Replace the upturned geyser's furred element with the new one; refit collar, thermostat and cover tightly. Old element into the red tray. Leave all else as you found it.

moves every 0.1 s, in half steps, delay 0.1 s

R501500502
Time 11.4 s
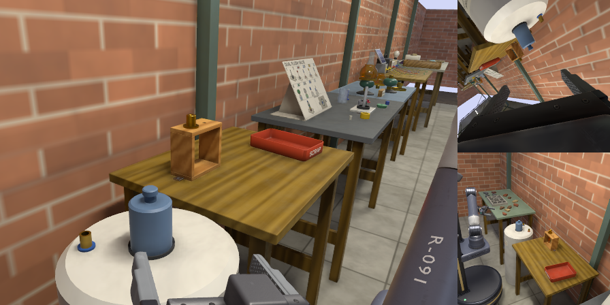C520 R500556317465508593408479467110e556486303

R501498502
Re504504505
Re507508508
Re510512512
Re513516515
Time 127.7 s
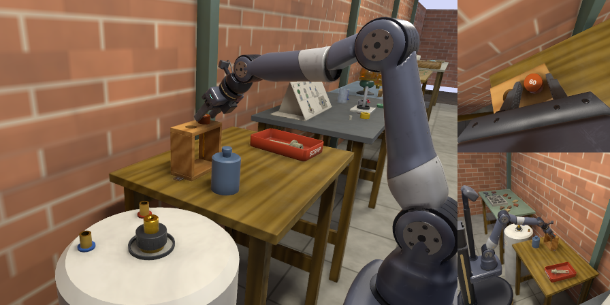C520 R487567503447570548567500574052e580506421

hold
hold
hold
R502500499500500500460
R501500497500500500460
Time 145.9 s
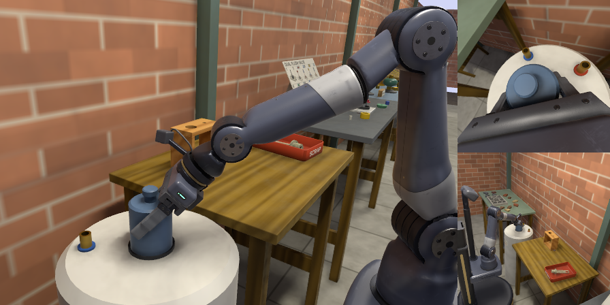C520 R467589387431572496494500600082e579502394

hold
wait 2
R501500502
hold
hold
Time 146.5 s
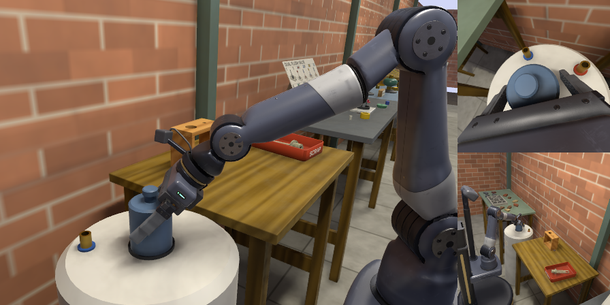C520 R467589387432573496494500600105e579502394

hold
hold
hold
R503498501
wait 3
R530470504
R557440505
R569426505
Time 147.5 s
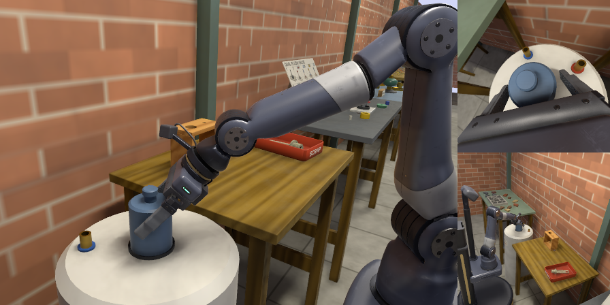C520 R471585388432573496494500600105e582501394

R566428505
R566430505
R564432504
R548452503
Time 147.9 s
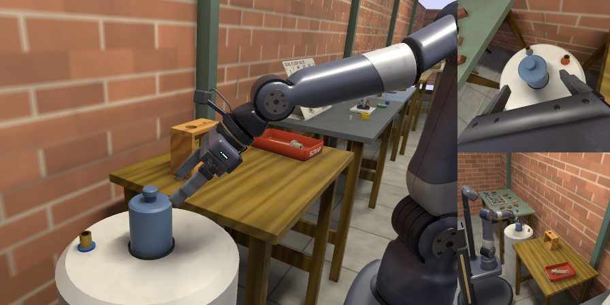C520 R485569389432573496494500600105e602498395

R529470502
R513486502
hold
hold
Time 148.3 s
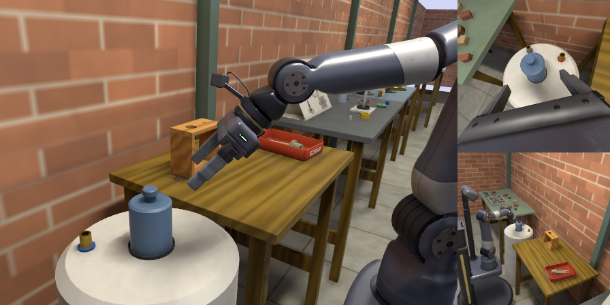C520 R491564389432573496494500600105e612498395

hold
hold
hold
hold
